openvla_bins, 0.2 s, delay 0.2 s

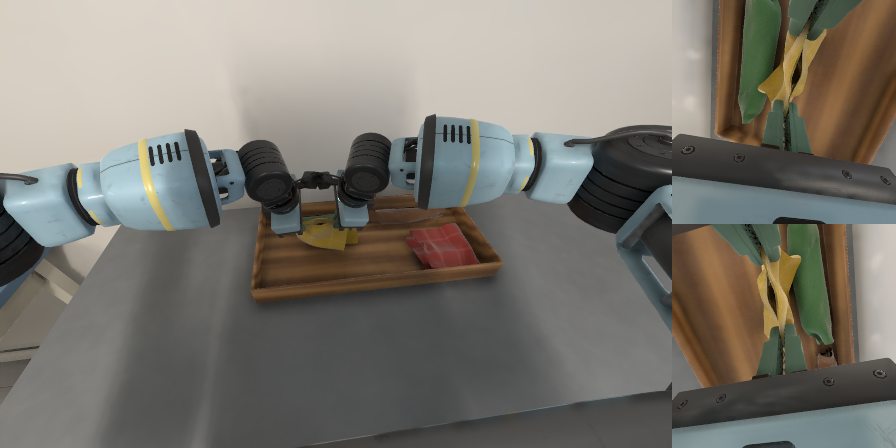R 5 -6 577, -22 42 88, -11 -91 41, 4. L -81 3 573, 13 40 91, 10 91 -41, 4. Base. Head -7 45. Camera 511, 0 -71 -70

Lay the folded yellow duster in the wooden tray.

128 135 129 128 128 128 11 129 134 129 128 128 128 10 128 128 128 128 128
